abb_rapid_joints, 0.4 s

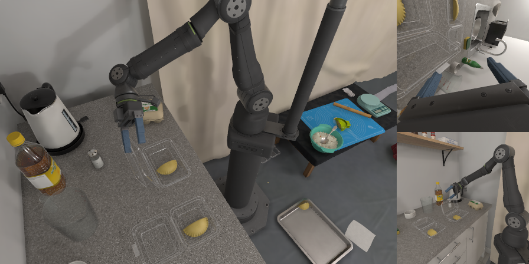R joints -35 24 91 65 75 -49, 324 449 202, -45 75 -47, -61 12 78, 110. Camera -18 858 818, 21 -63 -75, -95 -31 -1
MoveAbsJ [-34.7,24.2,91.2,65.3,75.3,-48.6], vmax, fine, tool0;
g_MoveTo 110.0;

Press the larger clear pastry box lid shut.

MoveAbsJ [-36.4,8.0,108.3,60.9,62.7,-51.3], vmax, fine, tool0;
